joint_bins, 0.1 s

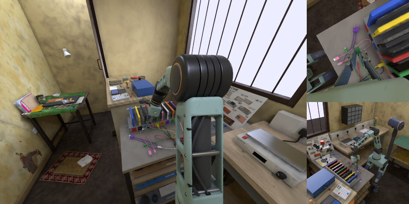R joints 17 19 6 101 18 61 -98, 509 -16 923, 7 29 -96, 98 -21 1, 15. Torso joints 228. Base. Camera 7 107 1391, 83 -27 -48, -31 -95 0

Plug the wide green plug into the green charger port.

131 123 121 128 128 127 147 14 128 128 128 128
